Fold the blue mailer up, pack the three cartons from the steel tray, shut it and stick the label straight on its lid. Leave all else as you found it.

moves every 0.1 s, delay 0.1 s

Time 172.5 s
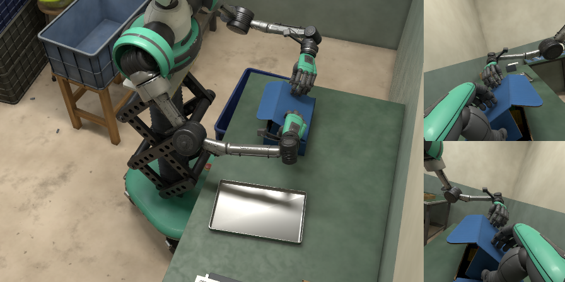C550 R553861564486579560548453574051t515514625i521580626m504580625r488580622l472583609e473846539 L564862609459579455493547588050t515485624i521420625m504420626r488420621l473418609e520853700

R490479487499503501500i500516499m500512500l501508498
R490477491498505501500i500510499l500506498 Li501501500
R493477501494512502500
R495478512489519504500t500499500
R497479521483527505500i500499500
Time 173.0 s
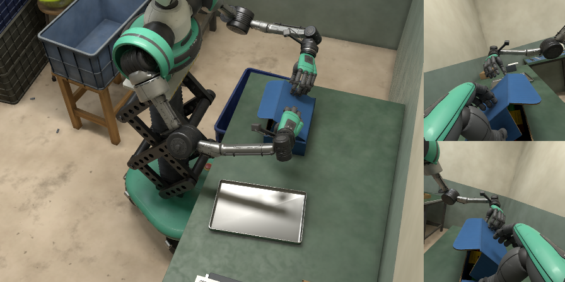C550 R550852560489581558555457572080t515500625i521595625m504594625r488594622l472595607e467847535 L564862609459579455492547588050t515485624i521420625m504420626r488420621l473418609e520853700

R497481526480532506500
R498487529479532507500 Li500501501
R498492531480531507500
R500497536480532506500
R501501539480534506500 Li500501500
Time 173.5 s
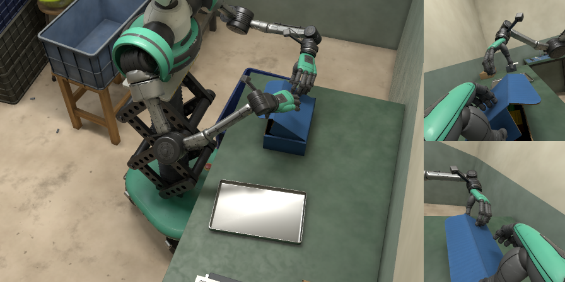C550 R548846572501596530588485545080t515500625i521594625m504594625r488594622l472596607e458848530 L564862609459579454492547588050t515485624i521420626m504420626r488420621l473418609e520853700

R502502537482531505500
R502505531485526504500
R502509521491516502500 L499500500500501500500
R501514511496507501500 L499500500i500502499
R501516503499502500500
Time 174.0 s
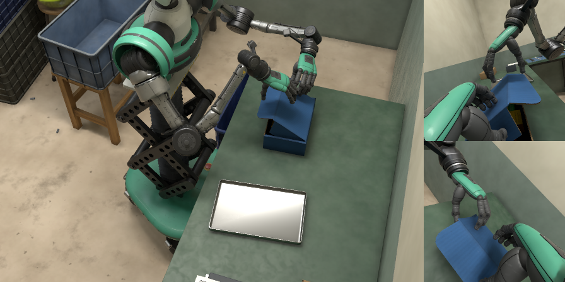C550 R549849588501600501600499502080t515500625i521594625m504594625r488594622l472596607e471847538 L564862610459579455493547588050t515485624i521420626m504420626r488420621l473418609e520853700

R500515500500501498500
R501512499500502493500
R501509498499503490500 L499500501
R503509497499503489500 L499500501
R504510496499503489500
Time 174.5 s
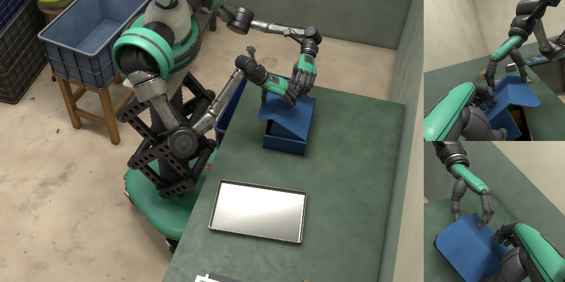C550 R549856588508600500600492498081t515499625i521594625m504594625r488594622l472596607e466850538 L564862609458579455493547588050t515485624i521421625m504420626r488420621l473418609e520853700

R507511495500504490500t500501500 L500500500500501500500
R508510495500504491500 L500500500
R509509495499503493500
R510509496499503495500t499504500 L499500501i500501501
R512507495499502496500 Li500499501
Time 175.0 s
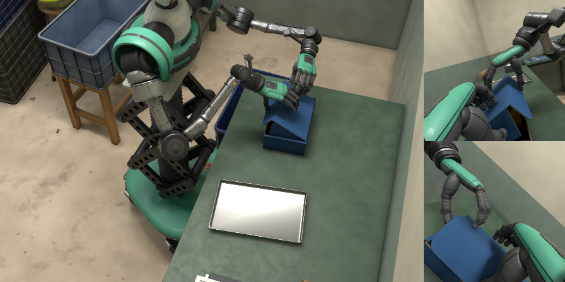C550 R553860586523597498597477493083t515496624i521594625m504594625r488594622l472596607e459853537 L564862610458579455494547588050t515485624i521422625m504420626r488420621l473418609e520853700

R512506495500501497500t499506500 L500500501500501500500i500499500
R510506496t499506501 L500500500501501499500
R507506498500500499500t499506501 L499500500503502498500
R503507499t499506501 L498501500507503496500
R501508499 L497502500510504493500
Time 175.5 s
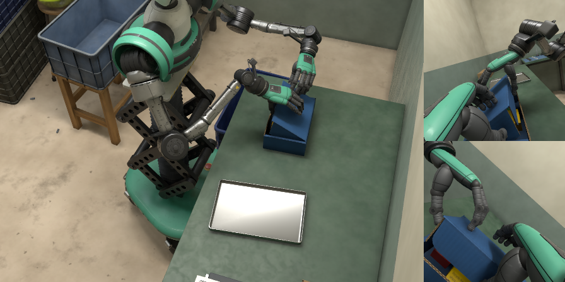C550 R557863585527596498596473491082t515497624i521594625m504594625r488594622l472596607e459853537 L563862610458580457496545589050t515485624i521421625m504420626r488420621l473418609e520853700

R500509499t500507501 L496503500510504491500
R500508500500500501500 L495504501509503491500
R500507500500500502500t499508501 L496505501507503492500
R499506500500500502500 L496506500505502492500
R496503501500500502500 L497505500
